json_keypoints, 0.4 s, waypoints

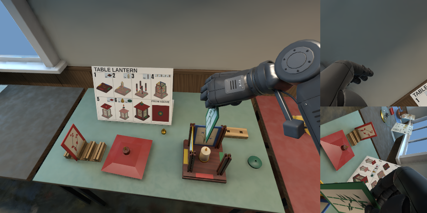R 401 -507 390, 47 -12 -87, 18 98 -4, 0, tips 16 42 123, 21 56 124, 4 54 120, -12 63 122, -28 65 109. L 549 63 585, 47 -17 -87, -81 30 -50, 96, tips 15 12 123, 21 -106 124, 4 -106 125, -13 -107 122, -28 -104 102. Base. Camera 101 -330 750, 66 -4 -75, -13 -99 -6
{"right": {"points": [344.2, -492.6, 494.9, 398.7, -516.8, 390.3, 402.4, -497.2, 389.6], "thumb": [16.4, 41.6, 122.7], "index": [21.1, 55.6, 123.8], "middle": [3.8, 53.6, 120.1], "ring": [-12.4, 63.2, 121.7], "little": [-27.7, 65.0, 109.2]}, "left": {"points": [492.5, 83.0, 689.3, 501.6, 80.2, 556.4, 596.0, 45.4, 614.2], "thumb": [15.0, 12.0, 123.1], "index": [21.1, -105.6, 124.2], "middle": [4.0, -106.2, 125.3], "ring": [-12.6, -106.9, 121.5], "little": [-28.1, -104.4, 102.2]}, "base": [0.0, 0.0, 0.000]}

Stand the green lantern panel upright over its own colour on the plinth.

{"right": {"points": [328.2, -556.8, 475.5, 382.2, -581.6, 370.8, 385.8, -561.9, 369.9], "thumb": [17.3, 53.7, 117.9], "index": [21.1, 50.0, 121.1], "middle": [4.4, 49.4, 118.3], "ring": [-12.4, 63.4, 121.8], "little": [-27.7, 65.2, 109.2]}, "left": {"points": [492.6, 82.7, 689.3, 501.6, 79.9, 556.4, 596.0, 45.1, 614.2]}, "base": [0.1, 0.0, 0.000]}
